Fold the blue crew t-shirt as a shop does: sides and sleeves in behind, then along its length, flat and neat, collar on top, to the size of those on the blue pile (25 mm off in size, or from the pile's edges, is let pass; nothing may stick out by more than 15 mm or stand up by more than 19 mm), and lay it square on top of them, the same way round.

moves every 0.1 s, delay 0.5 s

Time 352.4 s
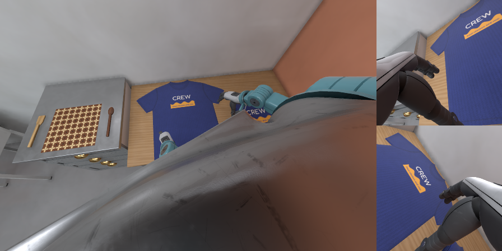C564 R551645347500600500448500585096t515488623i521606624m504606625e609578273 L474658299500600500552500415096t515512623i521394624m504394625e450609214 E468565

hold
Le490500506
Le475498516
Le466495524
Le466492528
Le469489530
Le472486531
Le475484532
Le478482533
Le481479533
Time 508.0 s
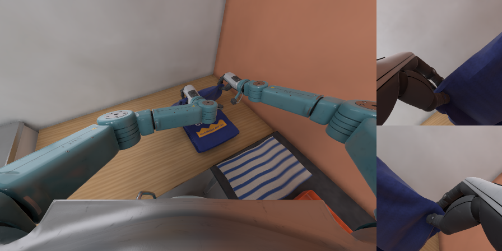C555 R544611392476584549463445575000t522541623i522558627m506553625e600559292 L498611369475584549537555425002t514463624i522446626m501445626e452573298 E500555

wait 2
R501503497499500500500 L501503497499500499500
R503505494498500499500 L503506494
R504507492498500499500 L504508492498500499500
R504508492498500499500 L504508491498500499500
R505510491497499499500 L505509491498500499500
R505509491497499499500 L505509490498500499500
R506510490498500499500 L506510489497500499500
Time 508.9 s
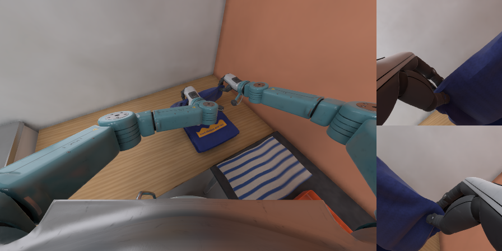C555 R544612391476584548463446575000t522541623i522558627m506553625e601559292 L498612367476584548538554425002t514463624i522446626m501445626e452574298 E500555

R506512488497500498500 L506511489497500498500
R506512488497500498500 L506511488497500498500
R506511488497500498500 L506512488497500498500m504515493
R506513486496500499500 L507513487497500499500
R507513487496500499500 L507513487497500499500
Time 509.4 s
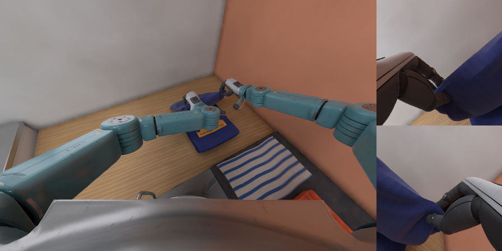C555 R547616386477586545461450577000t522541623i522558627m506553625e603559290 L501617363477586545539550423002t514463624i522446626m501446626e453577296 E500555

R507514486497500498500 L507513486496500498500i497526487
R507514486497500498500 L507514486496500498500e503504496
R507514486496500498500 L507514485497500498500
R507514486496500498500 L507514486497500498500m504515492
R508513486496500498500 L507514486496500498500t507461480i498526486
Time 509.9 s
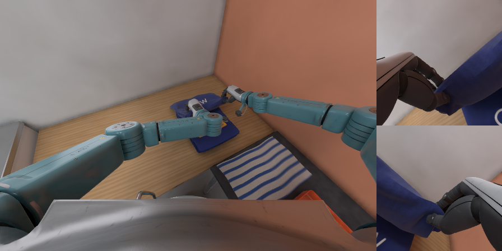C555 R550623379480589540460455580000t522541623i522558627m506553625e606559287 L504623356480589540540545420002t514464624i522446626m500446626e455580293 E500555

R507514486496500499500 L507513486496500498500
R507514486497500499500e504499497 L507513486496500498500
R507514486497500498500e504499496 L507513486497500498500
R507512487496500498500e504499496 L507513486497500499500
R506512487496500498500e503499496 L507512487497500499500
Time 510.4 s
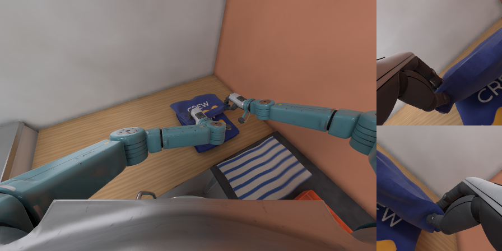C555 R554630372483592534459462583000t522541623i522558627m506553625e609559284 L508631348483592534541538417002t514464624i521447626m507446626e457583290 E500555

R506511487497499499500e504498496 L507511487497500498500
R507510487497500499500i497471486 L506510487497500498500
R507508487497500498500 L506508488497500499500
R506506488497500498500 L506506488497500499500
R505506489 L505506489497500499500
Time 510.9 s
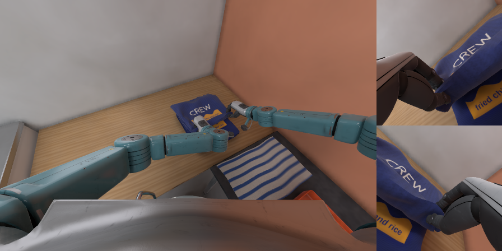C555 R558638364486595528458468585000t522541623i522557627m506552624e611559282 L512638341486595529542532415002t515464625i521448626m509447626e460586286 E500555

R505505490498500499500t499533482 L505505490498500499500i497525487
R505505490498500499500 L505504490498500499500
R504504492498500499500 L505504491
R503503495 L503503495499500499500
hold
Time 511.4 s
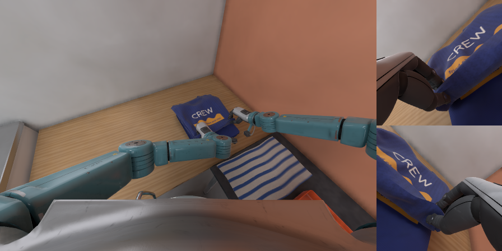C555 R561642357488596524457474586000t522540623i522557627m506552624e614558280 L515642334488596524543527414002t515464625i521448626m509447626e462589283 E500555

hold
hold
hold
hold
hold
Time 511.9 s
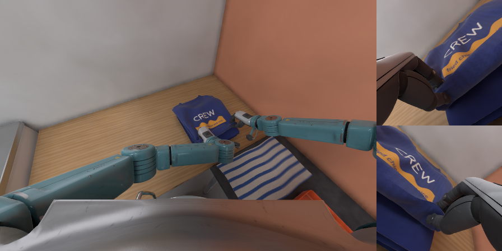C555 R563644354489597521456476587000t522540623i522557627m506552624e615558279 L517644330489597521543524413002t515465625i522448626m509447626e463590281 E500555

hold
R500501498 L500500499
R501501497 L501501497
R502502496 L502502496
R502503496 L502503496
R502503496 L502503496
R502503497 L502503496
R502503496 L502502496
R502502497 L502502496
hold
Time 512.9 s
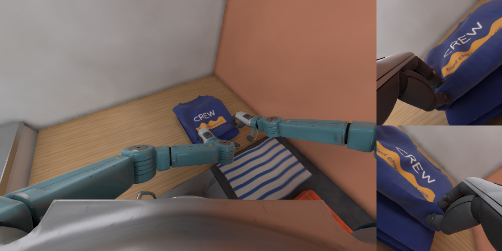C555 R564645352489597521456476587000t522540623i522557627m506552624e615559278 L518645329490597521543524413002t515465625i522448626m509447626e463590281 E500555

hold
hold
Lt505461480i497524487
Rt497521489i498482491m499497497 Lt504473488i498514493m496507495
Rt494497499i499503498m498512500 Lt501498498i500491500m495491499
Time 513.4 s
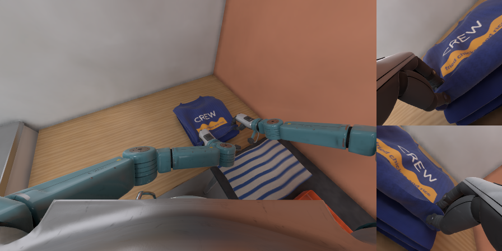C555 R565646351489597521456476587000t522540624i522557627m506552624e616560276 L518646327490597521543524413002t515465625i522448626m509447626e464591279 E500555

Rt493480501i500516499m498517501 Lt501516500i500480500m496479500
Rt494477501i501519499m499517501 Lt501520500i499480499m498481499
Rt497480501i501516500m499514501 Lt500519500i499483499m499485499
Rt499492500i500506500m500508500 Lt500507500i500493500m500495500
Rt500499500m500503500 Lt500501500
Ri500499500
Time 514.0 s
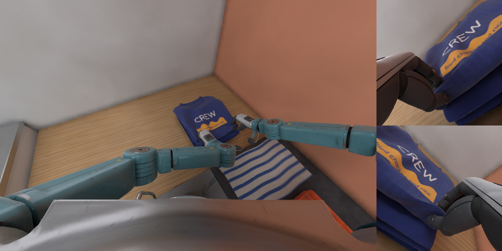C555 R565646351489597521456476587012t518535623i520562625m505562624e616560276 L519646327490597521543524413013t515467624i522439626m505437625e464591279 E500555

Ri500499500 Lt500499500m500501500
Lt500499500
hold
hold
hold
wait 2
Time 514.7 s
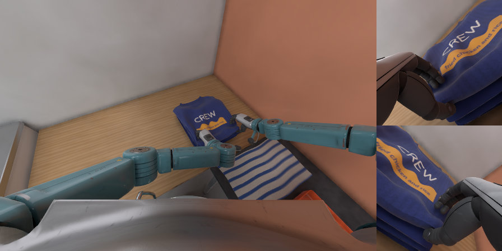C555 R565646351489597521456476587042t515518624i521576625m504575625e616559276 L519646327490597521543524413042t515482624i521424625m504425625e464591279 E500555

hold
R500500499
R500500498 L501500499
R501500498 L501500498
L501500498
R501500498
R501500498 L501499498
R501500498
L501500498
R500500499
hold
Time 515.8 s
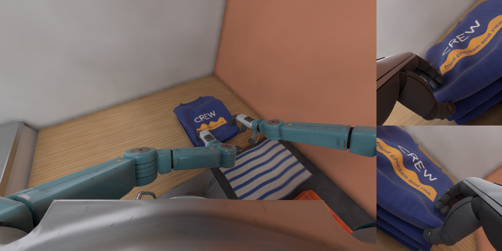C555 R565646350489597521456476587042t515518624i521576625m504575625e617559276 L519646327490597521543524413042t515482624i521424625m504425625e464591279 E500555

hold
hold
R500496500 L500492500499500500500
R500491500499500500500 L500484499498500499500e495495509
R501487500498500499500 L498479499497500498500
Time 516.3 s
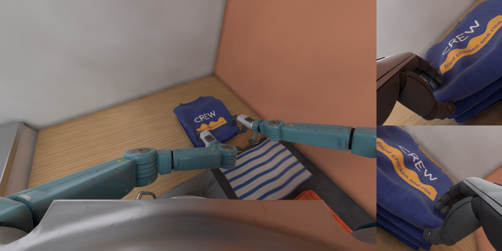C555 R565646349489597521456476587042t515518624i521576625m504575625e617559275 L519646326490597521543524413042t515482624i521424625m504425625e465591279 E500555

R501487499497500499500 L495479499496500498500
R501486499497500499500 L490479498496502499500
R501485498497500499500 L486480497496504499500
R502483498498501499500 L480480497496505499500e473496513
R503482498498502499500 L476480497496505499500e469490517
R505482498499502499500 L473481496497506500500e466490516
